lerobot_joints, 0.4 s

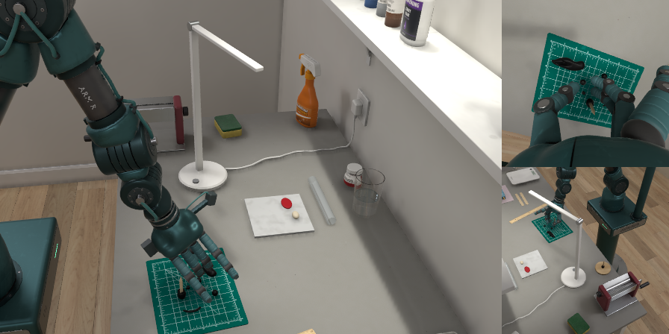R joints 6 25 142 -6 -9 59, 463 -13 63, 38 6 -92, 41 -90 11, 18, tips 0 -19 144, 35 102 129, 12 17 146, -12 17 146, -35 102 129. Camera 417 -812 852, 16 81 -56, 98 -18 2
{"j1.pos": 5.8, "j2.pos": 25.2, "j3.pos": 141.6, "j4.pos": -5.6, "j5.pos": -8.5, "j6.pos": 58.7, "grip.pos": 14, "thumb_x.pos": 0.0, "thumb_y.pos": -19.4, "thumb_z.pos": 144.0, "index_x.pos": 34.5, "index_y.pos": 102.3, "index_z.pos": 129.1, "middle_x.pos": 11.5, "middle_y.pos": 17.1, "middle_z.pos": 146.0, "ring_x.pos": -11.5, "ring_y.pos": 16.6, "ring_z.pos": 146.4, "little_x.pos": -34.5, "little_y.pos": 102.3, "little_z.pos": 129.1}

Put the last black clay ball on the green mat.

{"j1.pos": 6.1, "j2.pos": 13.8, "j3.pos": 139.9, "j4.pos": -5.7, "j5.pos": 4.7, "j6.pos": 59.7, "grip.pos": 31, "thumb_x.pos": 0.0, "thumb_y.pos": -31.0, "thumb_z.pos": 144.1, "index_x.pos": 34.5, "index_y.pos": 102.5, "index_z.pos": 128.9, "middle_x.pos": 11.5, "middle_y.pos": 27.9, "middle_z.pos": 146.0, "ring_x.pos": -11.5, "ring_y.pos": 28.6, "ring_z.pos": 146.4, "little_x.pos": -34.5, "little_y.pos": 102.5, "little_z.pos": 128.9}
